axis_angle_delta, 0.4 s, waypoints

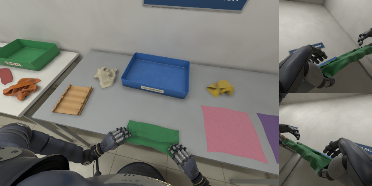R 266 -128 -5, 63 68 -37, 25 28 93, 47, tips 15 17 124, 21 78 125, 4 79 125, -13 77 122, -28 79 109. L 294 114 2, 57 -73 -38, -23 30 -93, 60, tips 15 -10 125, 21 -84 125, 4 -85 125, -13 -82 121, -27 -84 109. Base. Head 10 52. Camera 124 13 642, 60 11 -79, 17 -98 0

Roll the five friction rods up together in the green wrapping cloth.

right position: -1.0 0.1 0.6; gripper: 4.1; thumb: 0.0 0.2 0.0; index: 0.0 -0.3 0.0; middle: 0.0 -0.4 0.0; ring: 0.0 -0.2 0.0; little: 0.0 -0.2 0.0
left position: -1.2 0.1 0.2; gripper: 4.9; thumb: 0.0 -0.5 0.0; index: 0.0 0.6 0.0; middle: 0.0 0.6 0.0; ring: 0.0 0.7 0.0; little: 0.0 0.5 0.0
base: 0.0 0.0 0.0
head: 0.1 0.0
